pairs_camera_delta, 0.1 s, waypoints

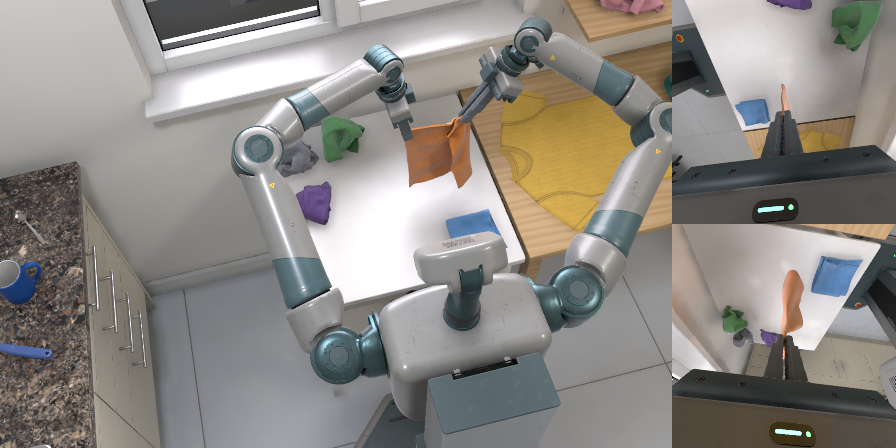R 314 -263 1814, -45 56 69, 22 82 -52, 5. L 172 -220 1819, 28 46 84, -22 -82 52, 3. Base. Camera 2536, -8 -52 -85

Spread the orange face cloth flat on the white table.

R: position x=+0 y=+0 z=+0 rotation rx=+0.0 ry=+0.0 rz=+0.1 grip=+1 | L: position x=+0 y=+0 z=+0 rotation rx=-0.2 ry=+0.1 rz=-0.5 grip=+1 | base forward=+0 left=+0 turn_left=+0.0
